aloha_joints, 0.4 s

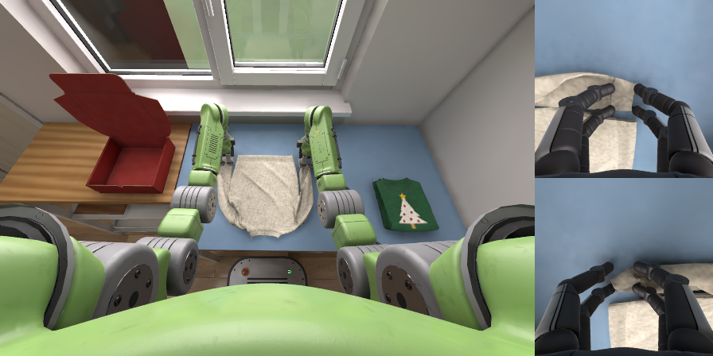R joints -3 9 42 47 138 122 -38, 571 -168 16, 1 0 -100, -100 0 -1, 26, tips 18 -21 146, 18 21 147, -18 20 146, -18 -21 146. L joints -2 14 36 49 138 122 -40, 582 178 16, 0 0 -100, 100 0 0, 26, tips 19 21 146, 18 -20 146, -18 -20 146, -18 21 146. Torso joints 675. Base. Head 0 62. Camera 98 0 743, 47 0 -88, 0 -100 0
[-0.042, 0.252, 0.621, 0.849, 2.401, 2.135, -0.697, 0.20, 0.019, 0.021, 0.146, 0.018, -0.020, 0.146, -0.018, -0.020, 0.146, -0.018, 0.021, 0.146, -0.061, 0.165, 0.732, 0.824, 2.409, 2.121, -0.668, 0.21, 0.018, -0.021, 0.146, 0.018, 0.021, 0.147, -0.018, 0.020, 0.146, -0.018, -0.021, 0.146, 0.675, 0.000, 0.000, 0.000, 0.000, 1.082]

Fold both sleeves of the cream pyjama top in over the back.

[-0.041, 0.258, 0.612, 0.844, 2.406, 2.126, -0.691, 0.13, 0.019, 0.016, 0.146, 0.018, -0.016, 0.146, -0.018, -0.016, 0.146, -0.018, 0.016, 0.146, -0.059, 0.171, 0.725, 0.819, 2.413, 2.114, -0.666, 0.12, 0.018, -0.016, 0.146, 0.018, 0.014, 0.146, -0.018, 0.016, 0.147, -0.018, -0.016, 0.146, 0.675, 0.000, 0.000, 0.000, 0.000, 1.082]
